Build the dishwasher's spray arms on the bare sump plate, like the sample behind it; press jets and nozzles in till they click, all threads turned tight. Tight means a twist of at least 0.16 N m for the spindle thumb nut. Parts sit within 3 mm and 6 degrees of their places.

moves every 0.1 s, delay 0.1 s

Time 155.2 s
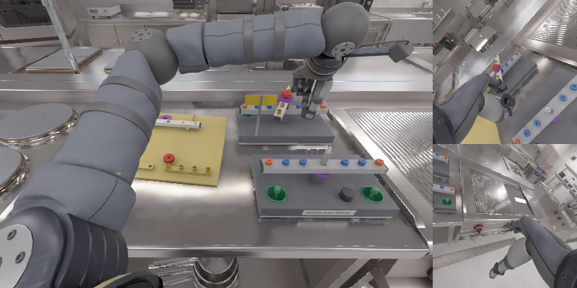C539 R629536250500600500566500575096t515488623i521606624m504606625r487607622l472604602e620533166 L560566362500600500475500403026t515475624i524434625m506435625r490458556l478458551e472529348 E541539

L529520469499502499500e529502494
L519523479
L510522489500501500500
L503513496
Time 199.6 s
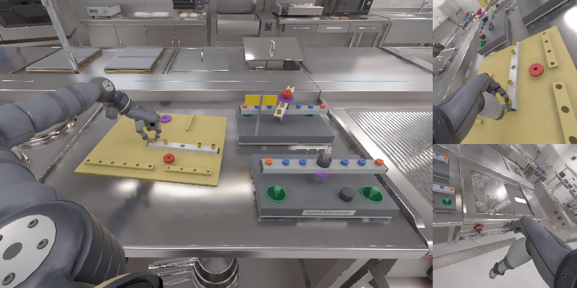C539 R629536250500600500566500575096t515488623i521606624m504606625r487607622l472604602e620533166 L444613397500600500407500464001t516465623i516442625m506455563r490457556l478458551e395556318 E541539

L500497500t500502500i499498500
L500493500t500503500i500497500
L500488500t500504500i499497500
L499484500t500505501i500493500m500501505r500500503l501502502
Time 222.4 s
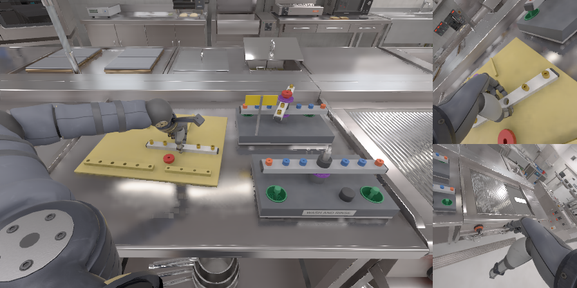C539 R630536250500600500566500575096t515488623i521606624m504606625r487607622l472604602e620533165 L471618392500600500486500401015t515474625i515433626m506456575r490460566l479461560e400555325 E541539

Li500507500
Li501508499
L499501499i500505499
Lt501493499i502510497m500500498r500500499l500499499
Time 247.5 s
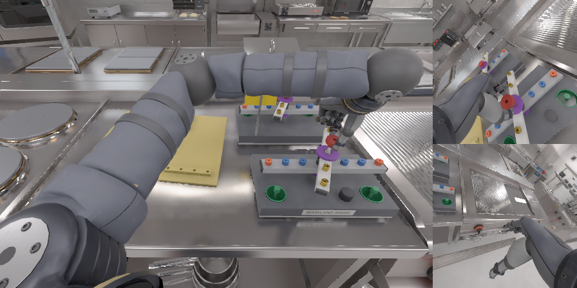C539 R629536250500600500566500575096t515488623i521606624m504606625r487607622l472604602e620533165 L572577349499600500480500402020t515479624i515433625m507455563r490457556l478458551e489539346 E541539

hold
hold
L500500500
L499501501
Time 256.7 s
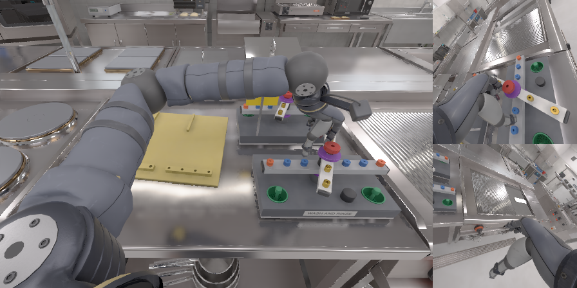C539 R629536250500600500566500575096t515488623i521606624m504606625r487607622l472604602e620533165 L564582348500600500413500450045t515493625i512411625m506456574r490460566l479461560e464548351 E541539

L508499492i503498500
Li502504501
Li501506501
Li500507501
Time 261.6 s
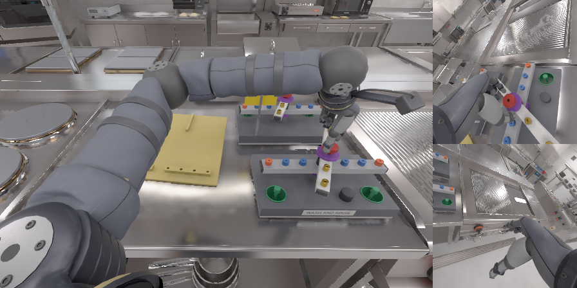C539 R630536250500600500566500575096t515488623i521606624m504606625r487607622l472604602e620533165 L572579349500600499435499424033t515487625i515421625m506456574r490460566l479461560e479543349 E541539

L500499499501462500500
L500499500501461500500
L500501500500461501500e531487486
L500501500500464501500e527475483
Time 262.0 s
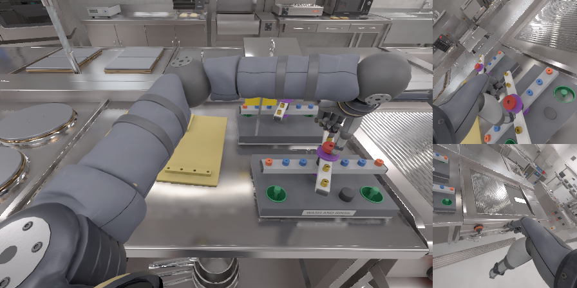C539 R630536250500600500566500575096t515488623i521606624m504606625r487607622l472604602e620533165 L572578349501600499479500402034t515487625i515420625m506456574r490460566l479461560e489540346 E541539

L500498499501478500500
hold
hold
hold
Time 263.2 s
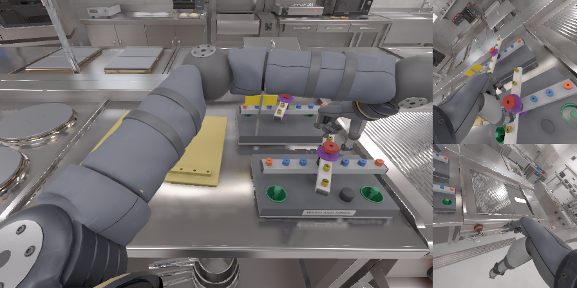C539 R630536250500600500566500575096t515488623i521606624m504606625r487607622l472604602e620533165 L572579349500600500513500401034t515487625i515420625m506456574r490460566l479461560e497534342 E541539

L499502500t500494500i500505500e500496499
L497506500e498495500
L497507500i500505500e497495500
L498506500t500495500i500505500e499495499
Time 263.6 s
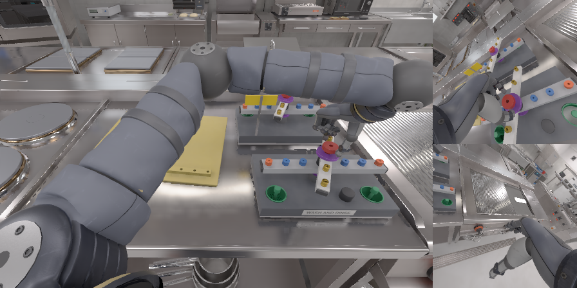C539 R630536250500600500566500575096t515488623i521606624m504606625r487607622l472604602e620533165 L572581349500600500513500401027t515482625i515424625m506456574r490460566l479461560e496533342 E541539

L500503501t500495500i500505500
Li500505500
Lt500495500i500505500
Lt500500499i500505500
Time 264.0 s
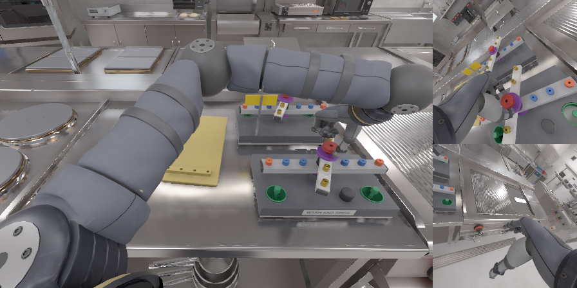C539 R630536250500600500566500575096t515488623i521606624m504606625r487607622l472604602e620533165 L572582350500600500513500401020t515478625i515430626m506457574r490460566l479461560e496532341 E541539

Lt500494499i500505499
Lt502484496i502514496m500500497r500500497l500499498
L500500499500509500500t502474493i503522493l501500497
L499500499500525500500t503473492i503524492m500500497r500500497l501500497
L499500500500537500500i503525492m500500497r500500497l501499497
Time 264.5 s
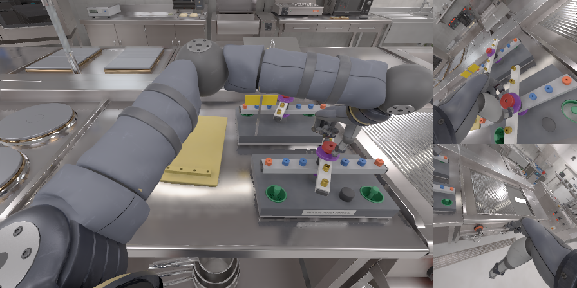C539 R630536250500600500566500575096t515488623i521606624m504606625r487607622l472604602e620533165 L571582349500600500502500400016t515475624i515432625m506456572r490460564l479461557e494532342 E541539

L499500500499541500500i504525491m500500497r500500497l501500498
L500500500500531500500t500475492m500500497r500500497l500500498
L500499500500514499500m500500497r500500497l500500498
hold
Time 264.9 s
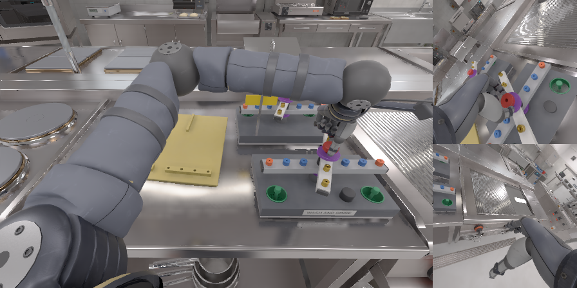C539 R630536250500600500566500575096t515488623i521606624m504606625r487607622l472604602e620533165 L572582349500600500454500411016t518475624i515432625m507456568r491460560l479460555e482535347 E541539

L500500500500500500500t498475492m500500497r500499498l500499498
hold
L500500500500513500500
L500500500499535500500m500499498r499499498l500499499
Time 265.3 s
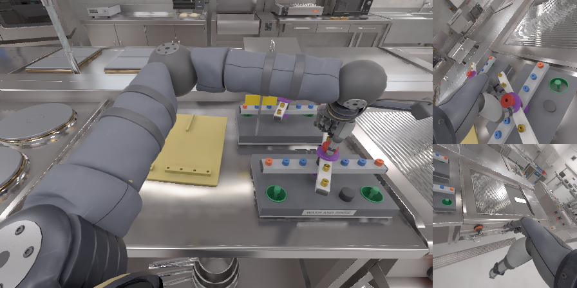C539 R630536250500600500566500575096t515488623i521606624m504606625r487607622l472604602e620533165 L571582349500600500447500416016t516475624i515432625m507456565r491459558l479459552e479536348 E541539

L499499500500537500500
L499499501500519499500
Lr500498499
hold
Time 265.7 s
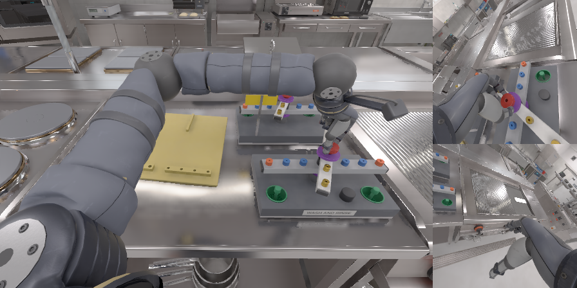C539 R630536250500600500566500575096t515488623i521606624m504606625r487607622l472604602e620533165 L572582349500600500421500438017t516475624i515432625m507455563r490458556l478458551e472539350 E541539

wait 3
L499499500
hold
hold
L498499500500519500500t498475492i504525491l500500499e489503502
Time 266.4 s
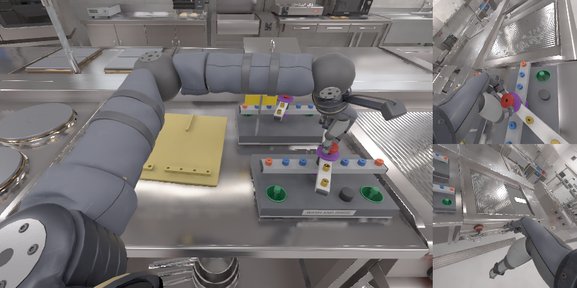C539 R630536250500600500566500575096t515488623i521606624m504606625r487607622l472604602e620533165 L571582349500600500422500438017t516475624i515432625m507455563r490457556l478458551e472539350 E541539

L498499500500538500500
L499498501500533499500
L499498501500515499500
hold
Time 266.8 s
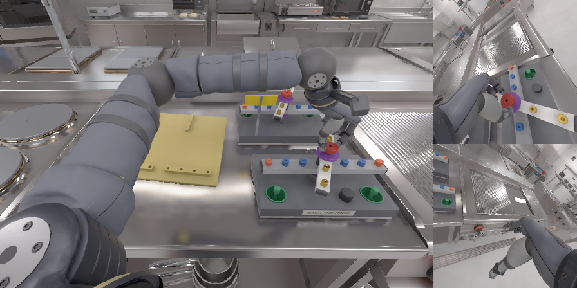C539 R630536250500600500566500575096t515488623i521606624m504606625r487607622l472604602e620533165 L571582349500600500404500474016t516475624i515432625m507455563r490457556l478458551e468542351 E541539

L499498501500501500500
hold
hold
hold
L499499500
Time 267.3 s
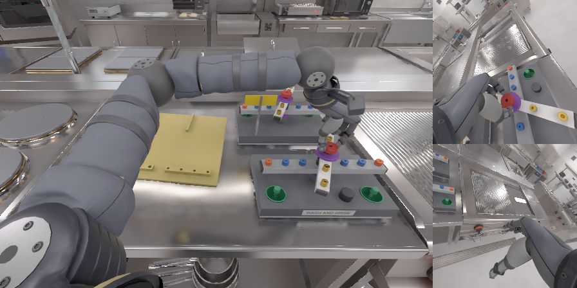C539 R630536250500600500566500575096t515488623i521606624m504606625r487607622l472604602e620533165 L571582349500600500403500475016t516475624i515432625m507455563r490457556l478458551e468543351 E541539

L499499499500503500500
L499499499500518500500
R499500500 L499499500500534500500
L499498500500532500500
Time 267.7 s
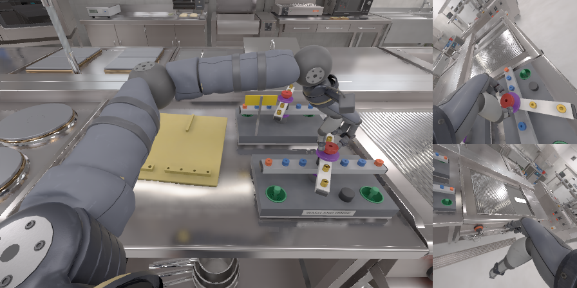C539 R630536250500600500566500575096t515488623i521606624m504606625r487607622l472604602e620533165 L571582349500600500400500493016t514475624i515431625m507455563r490457556l478458551e468544351 E541539

L499498500500517499500
hold
hold
L500498500500520501500
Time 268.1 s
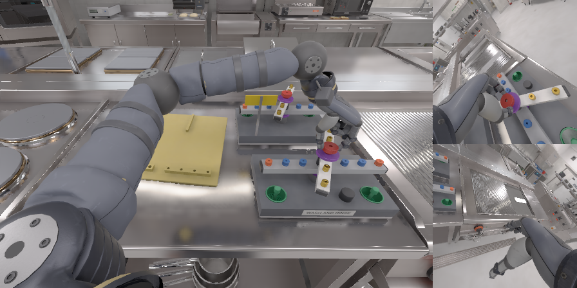C539 R629536250500600500566500575096t515488623i521606624m504606625r487607622l472604602e620533165 L571582349501600500401501516016t514475624i515431625m507455563r490457556l478458551e470548351 E541539

L499498500500539501500e525516497
L499499500499533499500
L500498500499514499500
L499498499500503500500
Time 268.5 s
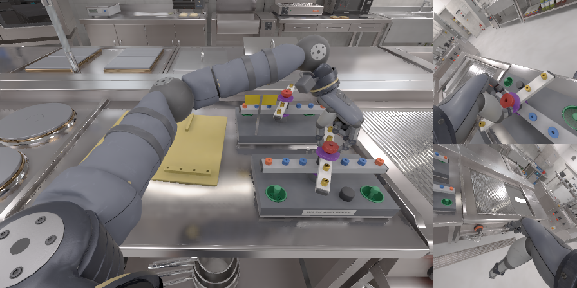C539 R629536250500600500566500575096t515488623i521606624m504606625r487607622l472604602e620533165 L571581349500600499416501554016t514475624i515431625m507455563r490457556l478458551e477552350 E541539

hold
L500498500500501500500
L500498500500516500500
L499499500500537500500
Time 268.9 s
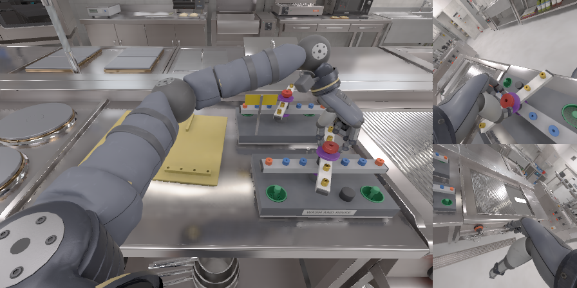C539 R630535250500600500566500575096t515488623i521606624m504606625r487607622l472604602e620533165 L571581349500600500422500563016t514475624i515431625m507455563r490457556l478458551e481552350 E541539

L500498500500535500500
L500498499500516500500
hold
Lt497476492i505526491
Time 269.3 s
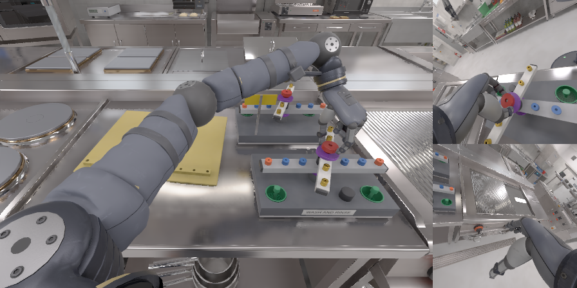C539 R629536250500600500566500575096t515488623i521606624m504606625r487607622l472604602e619533165 L571581349500600499445501583016t516475624i515432625m507455563r490457556l478458551e489552347 E541539

L499498499500501500500
L500499500500510500500
L500499500500523500500e525491489
L499498499500521500500
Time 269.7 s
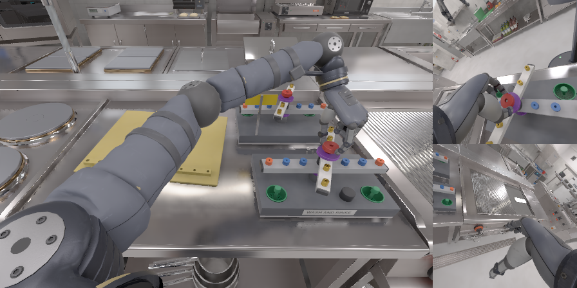C539 R629536250500600500566500575096t515488623i521606624m504606625r487607622l472604602e620533165 L572582349500600499460501591016t515474624i517432625m507455563r490457556l478458551e495551345 E541539

L499498499501510500500
hold
hold
L499499500500514501500
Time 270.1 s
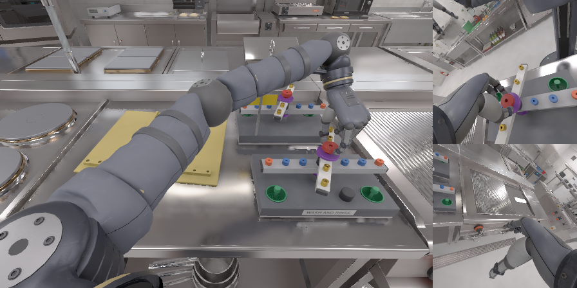C539 R630536250500600500566500575096t515488623i521606624m504606625r487607622l472604602e620533165 L571581349501600500467500594016t516474624i517432625m507455563r490457556l478458551e497550344 E541539

L499499500500526500500
L500499499500519500500
hold
hold
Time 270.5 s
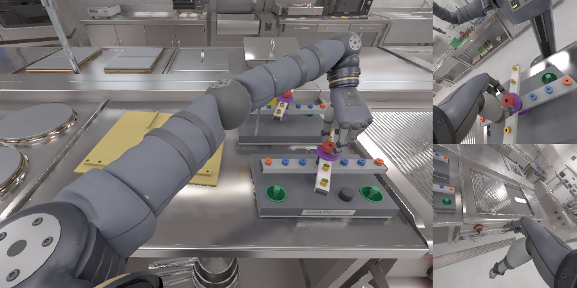C539 R629536250500600500566500575096t515488623i521606624m504606625r487607622l472604602e620533165 L571582349500600499491501600016t518475624i517432625m507455563r490457556l478458551e505548339 E541539

hold
L499498500t496482495i502519494
Lt498494499i500507499
L499497500t500501500i500499500
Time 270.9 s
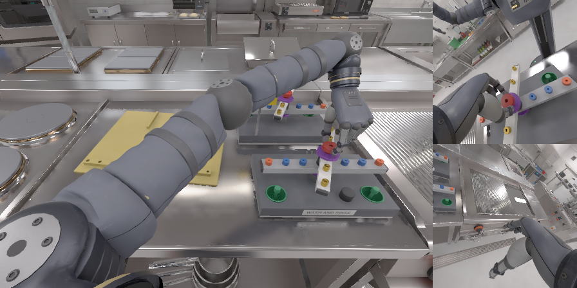C539 R629536250500600500566500575096t515488623i521606624m504606625r487607622l472604602e620533165 L571581349500600499491501600016t518475624i516432625m507455563r490457556l478458551e506548339 E541539

L499495500t500502500i501498500
L499487500500501500500t500503500i501497500
L498479499t500504500i500497500
L488470496t499508500i499493500m500501505r500502504l500501503
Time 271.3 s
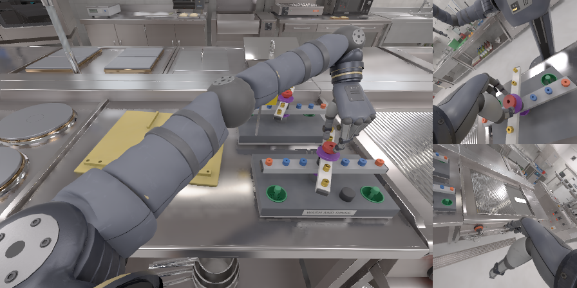C539 R630536250500600500566500575096t515488623i521606624m504606625r487607622l472604602e620533165 L571576349500600499492501600022t518478624i517428626m507455563r490457556l478458551e507545338 E541539

L477462494t498507500m500502507r500501504e474484513
L469459493i499495500m500501507r500502507l501502506e467480515
L467461492500500500500m500500506r500501504l501501503e465480512
L469468492r500500503e469484510
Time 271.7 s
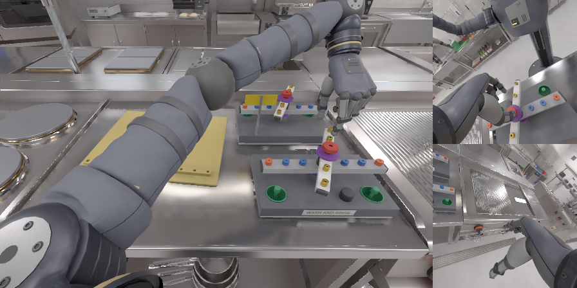C539 R630536250500600500566500575096t515488623i521606624m504606625r487607622l472604602e620533165 L561561347500600500492500600030t516485624i516422626m507457570r490459562l478460555e498540342 E541539

L474476492t499500500m500500503r500500502l500500502e473489507
L486487495r500500502
L496497499r500500502
L500500501r500500502l500500502
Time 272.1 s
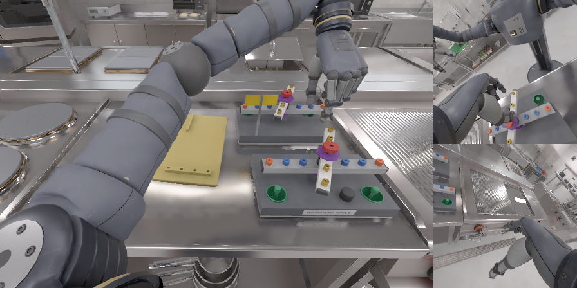C539 R630536250500600500566500575096t515488623i521606624m504606625r487607622l472604602e620533165 L552552344500600500492500600031t515485624i516421626m507457574r490459565l478461558e486534346 E541539

hold
Lr500501501l501500501
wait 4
L500500499
L500500499
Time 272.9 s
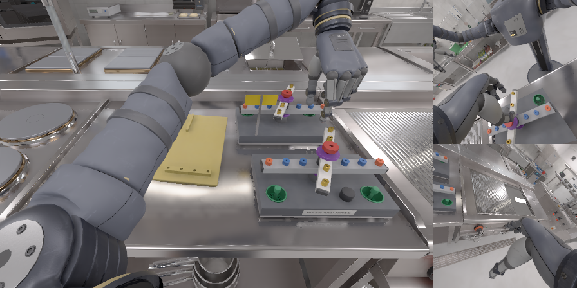C539 R630536250500600500566500575096t515488623i521606624m504606625r487607622l472604602e620533165 L552552344500600500492500600031t515485624i516421626m507457574r490460566l479461559e487534346 E541539

hold
hold
hold
hold
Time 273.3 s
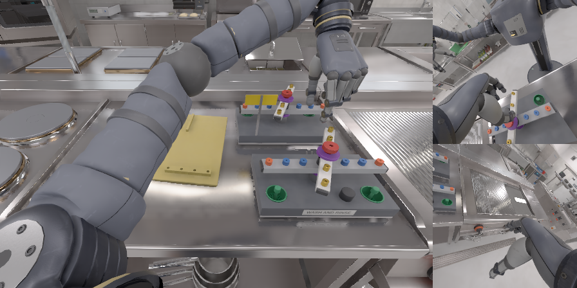C539 R630536250500600500566500575096t515488623i521606624m504606625r487607622l472604602e620533165 L552552344500600500492500600031t515485624i516421626m507457574r490460566l479461559e487534346 E541539

hold
hold
hold
hold
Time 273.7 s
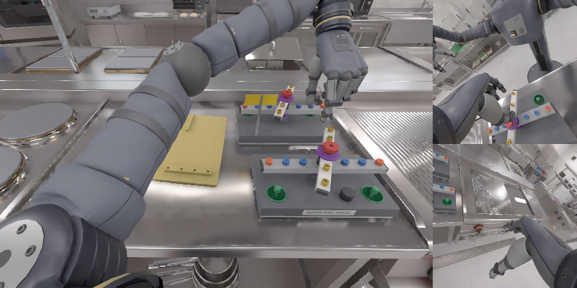C539 R630536250500600500566500575096t515488623i521606624m504606625r487607622l472604602e620533165 L552552344500600500492500600031t515485624i516421626m507457574r490460566l479461559e487534346 E541539

done
